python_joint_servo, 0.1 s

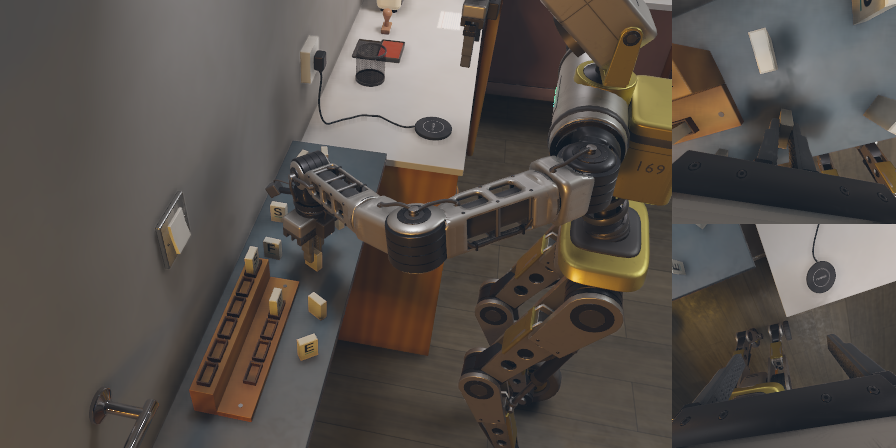R joints 122 61 -89 127 -59 104 -111, 300 -220 281, 0 0 -100, 0 -100 0, 110. L joints 85 45 -98 86 88 -78 17, 499 248 37, 0 0 -100, -42 -91 0, 14. Torso joints 422. Camera 171 1117 983, 22 -70 -68, -95 -31 1
right.servo_j([2.138, 1.069, -1.555, 2.211, -1.035, 1.807, -1.932])
right.gripper.move(0.110)
left.servo_j([1.492, 0.785, -1.718, 1.494, 1.528, -1.364, 0.289])
left.gripper.move(0.014)
torso.move(0.422)

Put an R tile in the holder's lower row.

left.servo_j([1.499, 0.789, -1.714, 1.500, 1.531, -1.372, 0.290])
left.gripper.move(0.007)
